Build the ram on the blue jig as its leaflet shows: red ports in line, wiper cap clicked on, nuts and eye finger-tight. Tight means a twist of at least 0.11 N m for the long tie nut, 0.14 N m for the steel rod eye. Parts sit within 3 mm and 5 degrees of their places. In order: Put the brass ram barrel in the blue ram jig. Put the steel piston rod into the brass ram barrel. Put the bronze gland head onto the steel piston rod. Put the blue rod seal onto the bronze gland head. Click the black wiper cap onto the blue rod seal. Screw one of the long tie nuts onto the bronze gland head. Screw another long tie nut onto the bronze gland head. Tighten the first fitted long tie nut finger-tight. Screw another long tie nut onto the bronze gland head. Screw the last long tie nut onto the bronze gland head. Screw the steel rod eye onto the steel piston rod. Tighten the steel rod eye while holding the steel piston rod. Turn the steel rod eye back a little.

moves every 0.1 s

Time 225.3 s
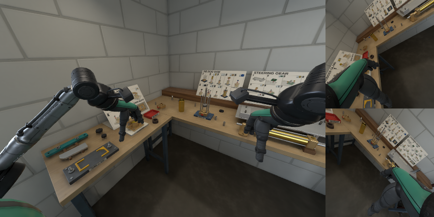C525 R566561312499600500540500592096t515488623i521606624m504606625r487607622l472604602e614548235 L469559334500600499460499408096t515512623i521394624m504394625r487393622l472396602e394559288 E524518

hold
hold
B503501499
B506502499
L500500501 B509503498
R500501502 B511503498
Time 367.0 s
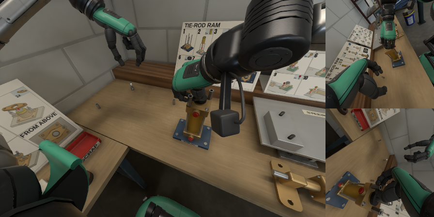C544 R519552311534586537417508556007t514537623i524562625m506557625r491540563l479540558e603508246 L472533339500600500400500507040t515480625i523426625m506425626r490459566l478461560e394520292 E524536

R494498503500558500500t502515495i498492498r500500497l500500497
R495498504501561500500t503517493i498492497m499493497e441471529
R496498505501562500500t503518493r499500497l500500498e436478527
R497498506501562500500r499500497l500501498e436487524
R498498506500561499500i499493498l500501498e440497521
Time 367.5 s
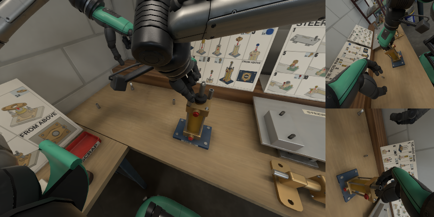C544 R518551311549587488509508599006t514537624i523560624m506555624r490540559l479540554e575496260 L472532339500600500400500507040t515480625i523426625m506425626r490459566l478461560e394520292 E524536

R500498506500559499500t503516494i500494498m500496498r500500498e447505518
R500498505500549499500t501507498i500498499m500498499r501500500e459508513
R500498504500537499500t500499500i499500500m500501500r500500501l500499501e470506508
R500498503500521499500i499502500m500501500e482502503
Rt501499499i500502500m500501499
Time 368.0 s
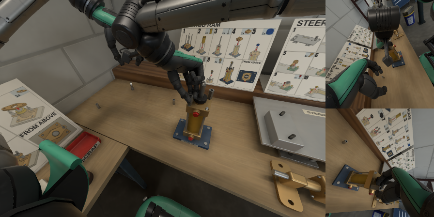C544 R518551312533586461568508573010t513534624i523562624m506557625r490540559l478540554e557498265 L472532339500600500400500507040t515480625i523426625m506425626r490459566l478461560e394520292 E524536

Ri500502500m500501499
R500500500500500500500t501500500i501500500m500501500
R500500500i500498500
R500500500500499500500t501501500i500496500
R498500499500482500500
R497500497500461500500
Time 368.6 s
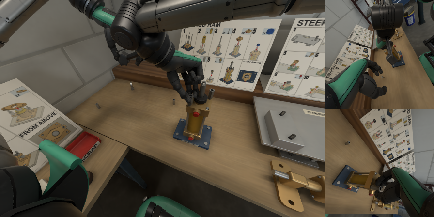C544 R518551312539586466556508583011t514533624i523560624m506559625r490540559l478540554e558498265 L472532339500600500400500506040t515480625i523426625m506425626r490459566l478461560e394520292 E524536

R498500495500446500500e541488485
R499500494500441501500e551491481
R500499493500440501500t500502500m500499499e558499478
R502499493501439500500t500502499e562510476
R504500494501439500500e566522473
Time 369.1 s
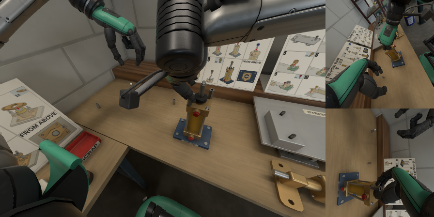C544 R518551311549586516456508590011t515533624i523560624m506559624r490540559l478540554e583496255 L472532339500600500400500506040t515480625i523426625m506425626r490459566l478461560e394520292 E524536

R505500495500440500500t500502500i500502501m500501501r500500507l501499506e563530471
R505500496499443500500t501512497i500496499m500496499r500500505l501500504e552534473
R505501497500447500500t502521493i499490497m500491496r500501501l501501500e542536476
R504501499500460501500t503524490i498486495m500487494r500500497l501500497e527528484
R503500501500475501500t502522490i498489495m499487493r500500497l501500498
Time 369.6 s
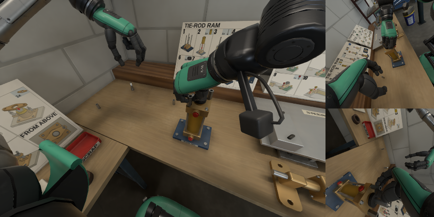C544 R518552310519586548403508525006t516538623i524558624m506559625r490540562l479539556e606511244 L472533339500600500400500507040t515480625i523426625m506425626r490459566l478461560e394521292 E524536

R500500501499499501500t501523490i498488495m499486493r500500497l500500498
R498501502499521501500r500500497l500500498
R496501502499540500500t500520492i498489496l500500498
R495500503499552500500t500516494i498492497m500489495r500501497l500501498
R495500505500559501500t501519493i498491497m500488494l500501498
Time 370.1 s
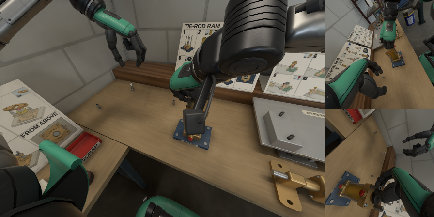C544 R518552311540586530430508571006t516537624i524557624m506559625r490540558l479540553e599505249 L472533339500600500400500507040t515480625i523426625m506425626r490459566l478461560e394520292 E524536

R496500506500561501500t501522491i498490497m499487494
R498500506500562500500t502524489i498490496m499486493r500501499l500501499e436479527
R499500506500562499500
R501500506500561499500r499502499l500501499
R502500506500559499500
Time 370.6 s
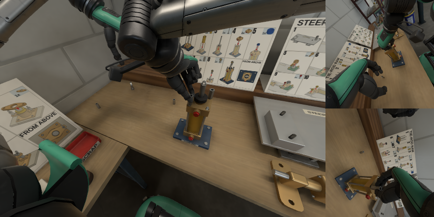C544 R518551311546587479528508596006t515536623i524556624m507558625r490542556l478542551e569496262 L472532339500600500400500506040t515480625i523426625m506425626r490459566l478461560e394520292 E524536

R502500504500549499500e459506512
R502500503500536499500t502521491i498493497m498489494e471505507
R501500501500521500500t501509497i499497499m499495498
R501500500499509500500t500499500i501500500m501500500
R500500499499492500500t500499500i500501500m501501500e502494497
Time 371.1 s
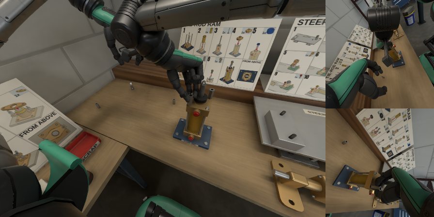C544 R518551312533586461567508574009t515535624i524557624m507560625r490543556l478542551e557499265 L472532339500600500400500506040t515480625i523426625m506425626r490459566l478461560e394520292 E524536

R499500498500475500500t500498500i500501500m501501500
R498499495501459500500i500502500m500502500
R499499494501448500500t500499500
R500500494500442500500e551495482
R501500494500440500500e558502478
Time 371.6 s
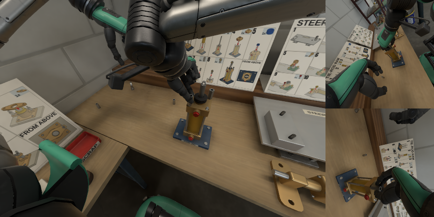C544 R518551311551586497492508599013t515533624i524560624m507562625r490543556l478542551e572495260 L472532339500600500400500507040t515480625i523426625m506425626r490459566l478461560e394520292 E524536

R502499494500439500500e562512475
R503500494500439500500e566524472
R504500495500441500500t500499500i500501500r500498504l501499503e559531472
R505500497500445501500i500503501m499500500r500499504e549533473
R505500498500453501500t500503500i500499501m499495500r500498509l501498508
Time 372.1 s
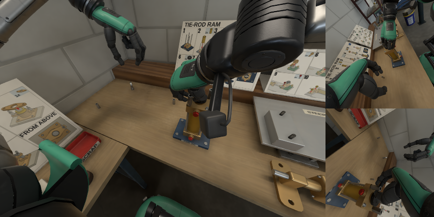C544 R518551310530586542411508546014t515532624i524562625m506562625r490541560l479541554e601505247 L472532339500600500400500507040t515480625i523426625m506425626r490459566l478461560e394520292 E524536

R504500500500463501500t500503501
R503500500500476501500t500503501i499496501m501500500
R502500501500489501500i499500500m500501499
R500500501500505500500t500510496i499495498m500494497r500500499l500500499
R498500501499522500500t502520492i498490496m499488496r500500497l500500497
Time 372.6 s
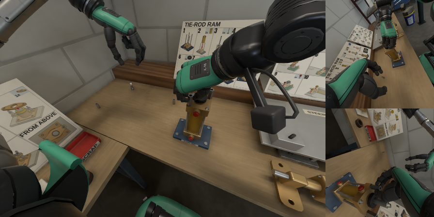C544 R518551310519586548404508525008t516536624i524560625m507559625r490540565l479539559e607512243 L472532339500600500400500507040t515480625i523426625m506425626r490459566l478461560e394520292 E524536

R496500501499537500500t502523490i498487495m499486495e478472512
R495499502499548501500t501517494i498491497m499490496r500500497l501501497e466465518
R495499503500555500500t501518493i498490496m499490495r500500497e452464525
R496499505500559500500t502521491i498490496m500489494l501501498e441468528
R497499506501561500500t502524490i498489496m500488494r500501497l500500498e437476527
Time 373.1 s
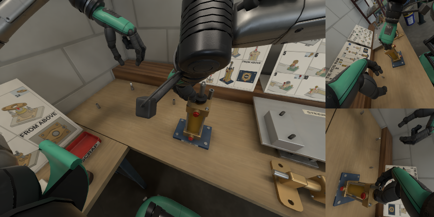C544 R518551311548587514459508591006t516536624i524558625m506558625r490540561l479540555e589497253 L472532339500600500400500507040t515480625i523426625m506425626r490459566l478461560e394520292 E524536

R498499506501562500500t502525489i498489496m500488494l500500498e436486525
R499499506500561499500r500501497l500500498e438495522
R500499505499560499500l500501498e444503519
R501499504500553499500e455508515
R501499503500541499500m498487494r500501499l500501499e467509511
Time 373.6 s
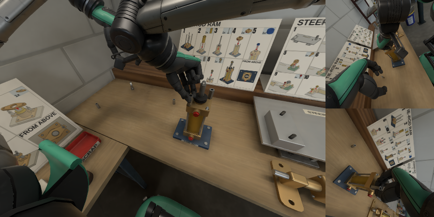C544 R518551311539586467554507584006t516536624i524557625m507558625r490541557l478541552e561495263 L472532339500600500400500507040t515480625i523426625m506425626r490459566l478461560e394520292 E524536

R501499502500526500500t501513495i499495498m499493497
R500499501500513500500t500499500i500501500m501500500r500500501l500499501
R499500499499497500500m501501500r500499501l500499501
R498500498499480500500t500499500i500502500m500501500
R498499496500463500500t500499500i500502500m500501499
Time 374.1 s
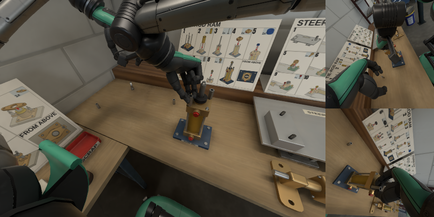C544 R518551312539586467553508584011t516534624i524559625m507560626r490541558l478541552e558497264 L472532339500600500400500507040t515480625i523426625m506425626r490459566l478461560e394520292 E524536

R498499495500451500500t500498500i500503500m500502499e538489486
R500499494500444500500t500498500i500501500e548492482
R501500494500440500500t500498500e557500479
R502500494500439500500m500501500r500500501l501500501e564510476
R503500494500439500500t500499500i500501500r500500504l501498502e565520473
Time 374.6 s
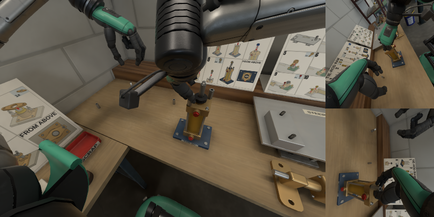C544 R518551311549586516457508590015t516531624i524561625m507562625r490541559l478540553e582495255 L472532339500600500400500507040t515480625i523426625m506425626r490459566l478461560e394520292 E524536

R504500495500441501500t499500500m499501500r500499504l501498503e561529472
R505500496500444501500r500498503l501498503e552533473
R505500497500450501500t499504500i500497500m499496500r500500505l500500505
R504500499500460501500t500505500
R503501500500473501500m500496500
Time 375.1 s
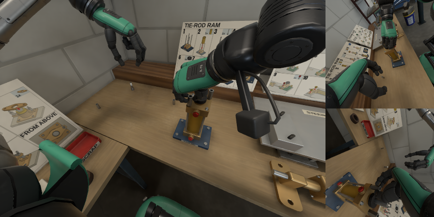C544 R518551310520586548404508526010t515534624i524559625m506560625r490540566l479539559e605510244 L472533339500600500400500507040t515480625i523426625m506425626r490459566l478461560e394520292 E524536

R502500501499485501500i500497500m500501500
R501500501499499500500t500503499i499500500m500499499
R499501501499517500500t501513495i498495498m500493497r500500498l500500499
R497501501500534500500t501520493i498492497m499490496r500500497l501500497
R495500503500548500500t501518493i498491497r500500497
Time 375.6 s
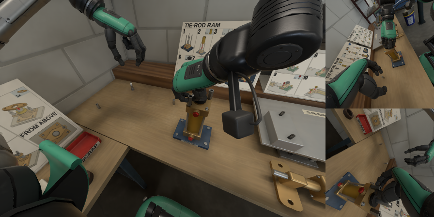C544 R518552311530586541412508548007t516537624i523559625m506559625r490540564l479539557e604508245 L472532339500600500400500507040t515480625i523426625m506425626r490459566l478461560e394520292 E524536

R495500504500556500500t501518493i499491497m499490496r500500497l501501497
R495500505500560501500t502520491i498489496m500489495r500500497
R497499506500561501500t502523490i498489496m500488495r500500497l500500498e438476528
R498499506500562500500t502525489m500488494r500500497l500500498e435483525
R499499506500562499500i498489496l500501498e438494523
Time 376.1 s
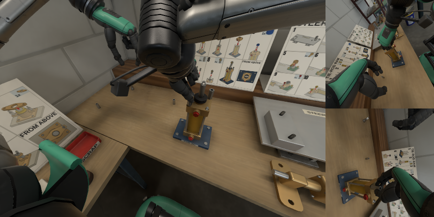C544 R518551311550586494498508600006t516537624i523558624m506559625r490540559l479540554e577495258 L472532339500600500400500507040t515480625i523426625m506425626r490459566l478461560e394520292 E524536

R501500506500561499500r500501497l500501498e444508523
R502500505500555500500t501516495i499494498m499493497r500500499l500500499
R502500503499543500500t500503499i500499500m500499500r500500501l500499501e467511512
R501499502499529500500t500499500i500501500m500501500e475501504
R501499501500514500500i500502500m500501500r500500501
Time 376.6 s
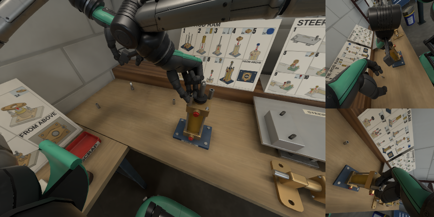C544 R518551312532586461568508573010t515535624i524558625m506560625r490540559l478539554e557499265 L472532339500600500400500507040t515480625i523426625m506425626r490459566l478461560e394520292 E524536

Rt500499500i500503500m500502500
R500500499t500499500
Rt500499499m500501499
hold
R500500500499499500500
R499500498500482499500t500499500r500500502l500500502
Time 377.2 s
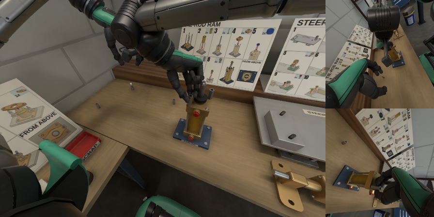C544 R518551312532586461568508573013t515533623i524561625m506562625r491540559l478539554e556498265 L472532339500600500400500507040t515480625i523426625m506425626r490459566l478461560e394520292 E524536

R498500496500461500500t500498501i500501500m500501501r500499503
R498500494500446500500e540487485
R500500494500441500500r500500502l500500502e550491481
R501499493501439500500r500500502e558499478
R502500494500439500500r500500502e563510476
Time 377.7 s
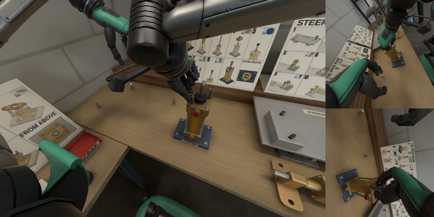C544 R518551311551586500487508599016t515531624i524562625m506563626r491540563l478539557e576494258 L472532339500600500400500507040t515480625i523426625m506425626r490459566l478461560e394520292 E524536

R503500494500439500500r500500502l501500502e564520473
R504500495500440501500t500501500m500498500r499501502l501500503e562530471
R505499496500443501500t500505500i500497500m500495500e555534471
R506500498500447501500m500494499l500500501
R504500499500460501500t500504500i500496500m500494499
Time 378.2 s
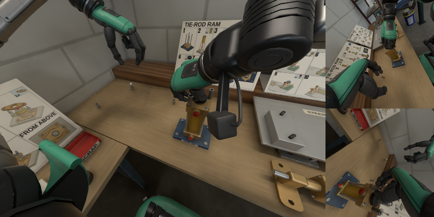C544 R518551310527586543409508541011t515534624i524561625m506560626r490540566l479539560e604508245 L472532339500600500400500507040t515480625i523426625m506425626r490459566l478461560e394520292 E524536

R503500500500475501500t500502500i500499500m500498499
R500500501500499501500t501512496i499495498m500494497r500500498l500500498
R498500501499521500500t502522491i498490496m499489494r500500497
R496500501499539500500t501519493i498491497m499490496l501500497e475469513
R495499502500550500500t502520491i498490496m499490495r500500497e463464520
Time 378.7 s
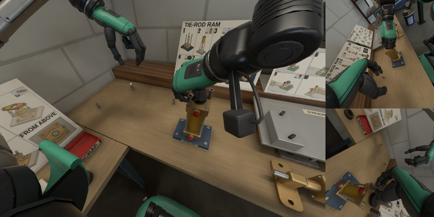C544 R518551310530586541412508547007t515537624i524560625m506558625r490540563l479539557e602507246 L472532339500600500400500507040t515480625i523426625m506425626r490459566l478461560e394520292 E524536

R495499504500557500500t503523490i498488496m500489495r500500497l501501498e450465526
R496499505500560501500t503525489i498487495m500488494l501500498e440470528
R497499506501561500500r500500497l500500498e437477526
R498499506501562499500i497489496l500500498e435486524
R499499506500562499500r500501497l500500498e438497522
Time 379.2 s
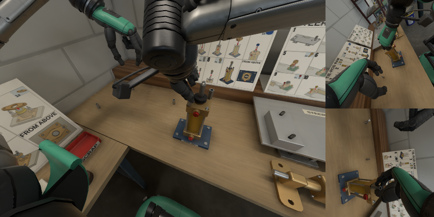C544 R518551311550586496494508600005t515537624i524558624m506557625r490540559l479540554e575494258 L472532339500600500400500507040t515480625i523426625m506425626r490459566l478461560e394520292 E524536

R500499506500560499500e445505519
R501499505500551499500r500501498l500501498e458509514
R501499503500538499500t503523490i498490496m500490495
R501499502500523500500t501511497i499495499m500495498l501500500
R500499501500511500500t500499500i500501500m500500499r500500501l500499501
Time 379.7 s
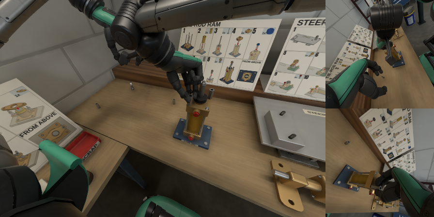C544 R518551312533586462565508575006t515537624i524559625m505557625r490541557l478541552e557497265 L472532339500600500400500507040t515480625i523426625m506425626r490459566l478461560e394520292 E524536

R499499500500494499500t500499500m500501500
R498499498500477499500t500499500i500501500m500501500
R498499496500460500500t500499500i500502500m500502500e528488489
R498499495500449500500t500498500i500502500e539488485
R500499494501443500500t500498499i500501500m500501499e550494482
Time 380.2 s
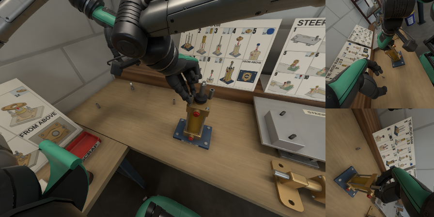C544 R518551311548586481525508597013t515533624i524562625m505560626r490541558l478540553e566494261 L472532339500600500400500507040t515480625i523426625m506425626r490459566l478461560e394520292 E524536

R501500494501440500500i500499499e559503479
R503500494500439501500i500498500e564512475
R503500494499439500500t500499500i500499500m500501500r500500501l501500501e565522473
R504500495500442500500t500499501i500501501r500499504l501500502e561530472
R505500496500445501500r500499504l500501504e551534473
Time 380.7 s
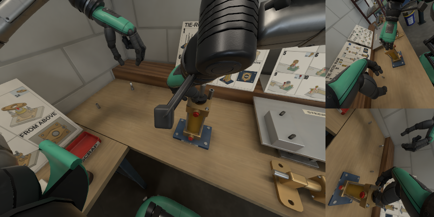C544 R518551310541586531428509569015t515531624i524561625m505562625r490541559l479540554e595501249 L472532339500600500400500507040t515480625i523426625m506425626r490459566l478461560e394520292 E524536

R505500498500452501500t500503500i500497500m501496500r500500507l500499506
R504500500500462501500t500505500i500495500
R503500501500475501500i500495500m501498500
R502501500499487500500t500499500i499499500
R501500500499503500500t501510497i498495498m500495498r500500499l501501499
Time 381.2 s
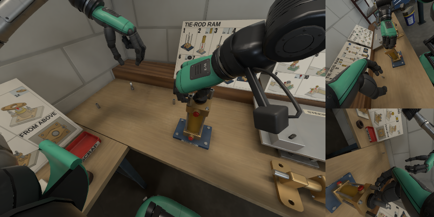C544 R518551310516586549402508518011t515533625i524559626m507560625r490540566l478539560e607512243 L472532339500600500400500506040t515480625i523426625m506425626r490459566l478461560e394520292 E524536

R499501501499521500500t502520493i498490496m499490496r500500497l501500497
R497501502500537500500t502520492m499490495l501500497
R496500502500549500500t502518493i498490496r500500497l501500497
R495500504500556501500t502519492i498489496m499490495r500500497
R496500505500560501500t502521491i497488495m499488494r500500497l500500498
